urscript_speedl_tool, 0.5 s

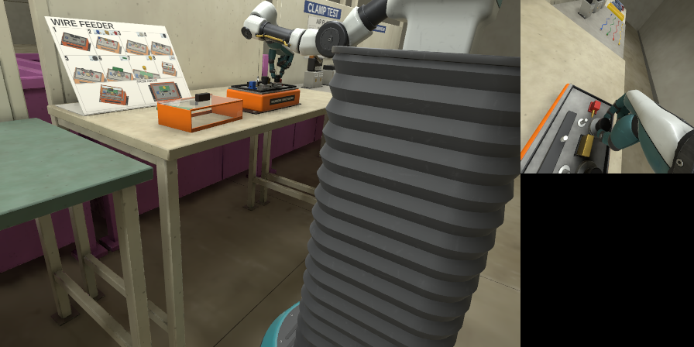R 73 120 1288, -1 100 0, 73 0 68, 12, tips 16 28 124, 15 64 125, 7 45 63, -10 43 56, -22 42 51. Base. Camera 1089, 2 38 92, 100 -6 0

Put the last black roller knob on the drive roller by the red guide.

speedl(in_tool([-0.002, -0.002, 0.000, 0.02, -0.01, -0.49]), a=5)
rq_move(213)
set_thumb([0.000, -0.044, 0.011])
set_index([-0.007, 0.045, 0.013])
set_middle([0.000, 0.000, 0.000])
set_ring([0.000, 0.000, 0.000])
set_little([0.000, 0.000, 0.000])
set_base([0.000, 0.000, 0.000])
